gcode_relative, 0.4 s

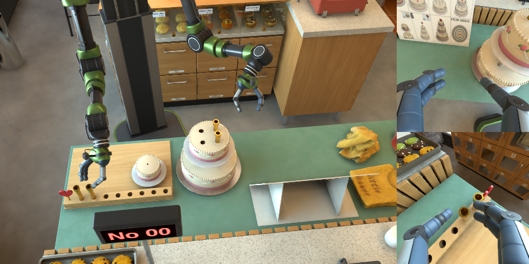R 671 -377 955, 38 -60 -70, -85 -53 0, 38, tips 0 -28 145, 12 27 146, -12 27 147. L 602 351 1017, 65 -17 -74, -26 -97 0, 64, tips 0 41 146, 12 -40 147, -12 -40 147. Base. Camera 1521 -235 2169, -59 22 -78, 36 93 -1

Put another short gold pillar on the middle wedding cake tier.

T1 G91 G1 X1.0 Y-2.9 Z-16.6
